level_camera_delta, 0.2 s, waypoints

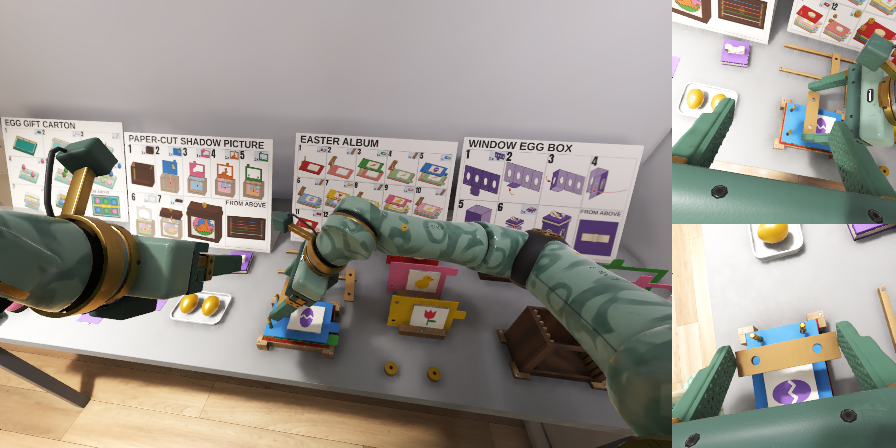R -96 398 291, -58 81 8, 13 -1 99, 85. L -172 237 221, 9 71 69, 99 0 -13, 80. Base. Head -22 39. Camera 508, 0 63 78, 100 0 0

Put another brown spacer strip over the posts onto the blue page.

R500500499500500500490 L500500501502500500500 B500500500 E504499
